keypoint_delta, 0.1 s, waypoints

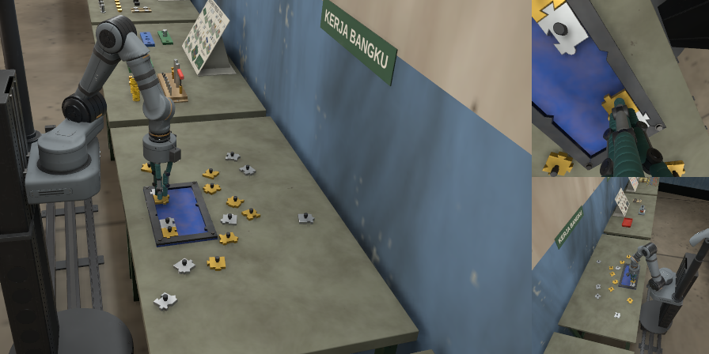R -268 1040 1587, -1 100 1, -89 -1 -45, 12. Base. Camera 1074, 3 52 86, 100 -6 0

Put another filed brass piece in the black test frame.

R500505500490501494511501505 B500500501
